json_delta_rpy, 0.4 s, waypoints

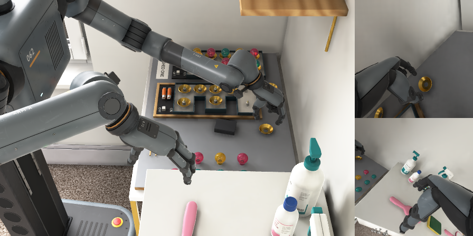R 450 -240 1162, -1 -1 -100, 100 1 -1, 96, tips 17 -13 122, 29 106 123, 6 107 125, -18 107 121. L 701 236 840, 0 0 -100, -100 7 0, 32, tips 17 -13 124, 26 -79 125, 6 -44 75, -13 -40 66. Camera 586 -766 1850, -13 68 -72, 99 15 -3

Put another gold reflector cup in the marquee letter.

{"right": {"position": {"x": -0.1, "y": -0.2, "z": 0.0}, "thumb": {"thumb_x": 0.0, "thumb_y": 0.1, "thumb_z": 0.0}, "index": {"index_x": 0.0, "index_y": -0.1, "index_z": 0.0}, "middle": {"middle_x": 0.0, "middle_y": -0.1, "middle_z": 0.0}, "ring": {"ring_x": 0.0, "ring_y": -0.1, "ring_z": 0.0}}, "left": {"position": {"x": -0.3, "y": -4.4, "z": -4.4}, "rotation": {"roll": -0.1, "pitch": -0.8, "yaw": 0.0}, "grip": 0.35, "thumb": {"thumb_x": 0.0, "thumb_y": 2.0, "thumb_z": 0.0}, "index": {"index_x": 0.0, "index_y": -2.0, "index_z": 0.0}, "middle": {"middle_x": 0.0, "middle_y": 0.0, "middle_z": 0.1}, "ring": {"ring_x": 0.0, "ring_y": 0.0, "ring_z": -0.3}}}
